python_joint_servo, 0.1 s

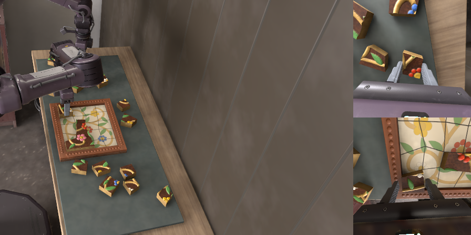R joints 94 -9 -112 91 -67 3 9, 355 109 56, 0 0 -100, 0 -100 0, 63. L joints 93 60 -116 75 -67 7 83, 505 442 44, 0 0 -100, 40 91 -1, 43. Torso joints 787. Base. Camera 96 -1156 1245, 40 63 -67, 91 -38 18
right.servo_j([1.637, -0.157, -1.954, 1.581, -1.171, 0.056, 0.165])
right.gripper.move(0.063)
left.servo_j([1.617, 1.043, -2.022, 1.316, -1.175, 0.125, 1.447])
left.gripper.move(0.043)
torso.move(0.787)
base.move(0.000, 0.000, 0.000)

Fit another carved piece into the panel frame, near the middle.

right.servo_j([1.666, -0.134, -1.928, 1.613, -1.192, 0.074, 0.164])
left.servo_j([1.674, 1.071, -2.000, 1.359, -1.245, 0.118, 1.443])
left.gripper.move(0.034)
